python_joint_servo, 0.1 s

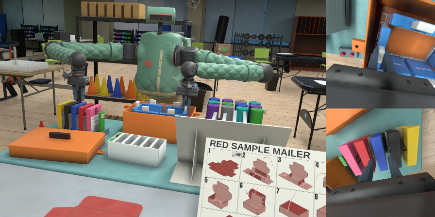R joints 93 43 -92 101 92 -89 57, 795 -178 193, 0 0 -100, 2 -100 0, 36. L joints 77 72 -76 124 87 -93 59, 618 381 169, 0 0 -100, 13 -99 0, 14. Torso joints 579. Camera 2077 763 586, -91 -32 -27, -34 94 5
right.servo_j([1.623, 0.753, -1.612, 1.770, 1.600, -1.548, 0.993])
right.gripper.move(0.036)
left.servo_j([1.335, 1.259, -1.322, 2.165, 1.516, -1.621, 1.023])
left.gripper.move(0.014)
torso.move(0.579)

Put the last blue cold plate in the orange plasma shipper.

left.servo_j([1.331, 1.261, -1.322, 2.167, 1.514, -1.618, 1.022])
left.gripper.move(0.000)
